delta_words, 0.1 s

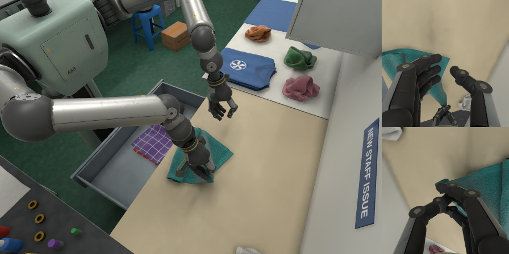R 30 684 295, 37 91 -19, -78 42 46, 0, tips 0 4 140, 23 -6 141, 0 13 149, -23 -6 141. L 110 638 523, 26 95 -17, 83 -31 -46, 16, tips 0 18 145, 23 -16 146, 0 -16 147, -23 -15 147. Base. Camera 1592, -4 81 59, 100 4 0

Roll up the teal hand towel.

R right 1 down 10 near 9 tipright 1t500511493i500500500m500480491r500500500 L left 1 down 1 near 2 close 1t500500500i500501500m500500500r500500499 B500500500
